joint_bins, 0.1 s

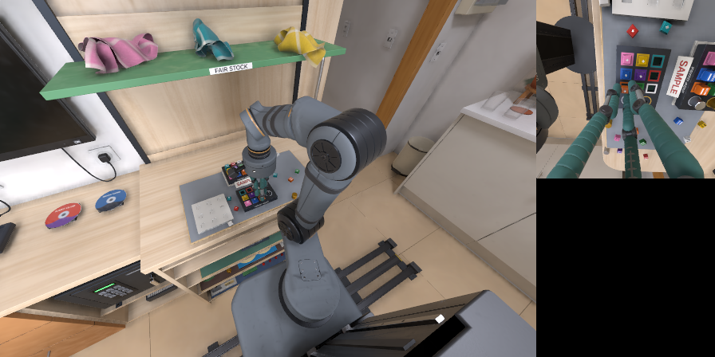R joints 19 -33 -15 129 -22 78 34, 389 -5 54, 0 0 -100, 66 75 0, 18. Torso joints 608. Base. Head -24 48. Camera 12 136 581, 61 -28 -74, -41 -91 0

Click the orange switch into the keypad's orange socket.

130 124 129 129 129 125 130 20 128 128 128 128 128 128
